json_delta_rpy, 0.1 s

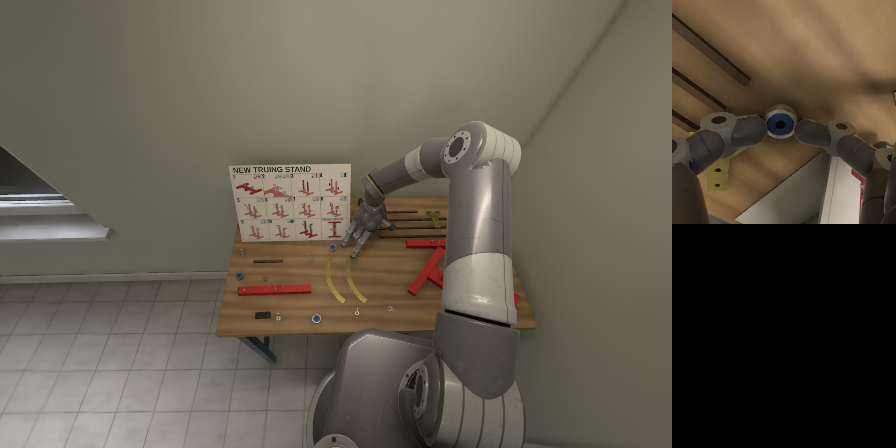R 604 175 34, -3 -1 -100, -81 59 2, 21, tips 0 -26 159, 30 108 170, 0 19 160, -30 100 175. Base. Camera 10 172 980, 54 12 -83, 22 -98 0

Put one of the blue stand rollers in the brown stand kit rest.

{"arm": {"position": {"x": 0.8, "y": 0.6, "z": -4.2}, "rotation": {"roll": 0.0, "pitch": -0.2, "yaw": 1.5}, "grip": 0.05}}
